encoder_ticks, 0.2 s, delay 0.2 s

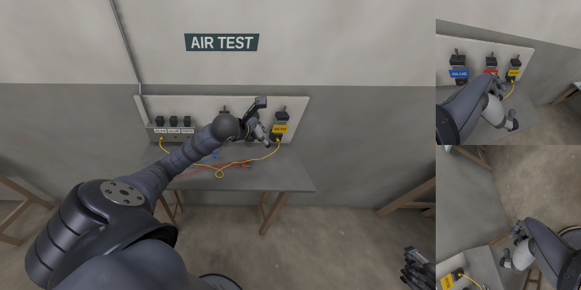R joints -1 28 11 129 44 -82 126, 498 -257 148, 63 74 -25, 27 -51 -82, 13, tips 18 27 107, 18 67 107, 6 43 75, -10 40 66, -21 39 59. L joints 34 37 -20 132 27 -89 98, 545 172 276, 47 -61 -63, -79 -62 1, 30, tips 16 -15 109, 16 -76 108, 6 -43 74, -10 -40 66, -21 -39 60. Torso joints 788. Base. Head 39 42. Camera 115 53 606, 57 47 -67, 63 -77 0
2036,2369,2169,3517,2546,1115,3478,13,18,27,107,18,67,107,6,43,75,-10,40,66,-21,39,59,2432,2470,1816,3555,2353,1036,3166,30,16,-15,109,16,-76,108,6,-43,74,-10,-40,66,-21,-39,60,788,0,0,2048,2496,2526

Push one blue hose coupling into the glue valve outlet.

2037,2369,2168,3517,2545,1114,3479,14,18,27,107,18,67,107,6,43,75,-10,40,65,-21,39,59,2276,2579,1890,3525,2362,1114,3123,17,17,-23,107,17,-66,108,6,-43,75,-10,-40,66,-21,-39,60,788,0,0,2048,2496,2526
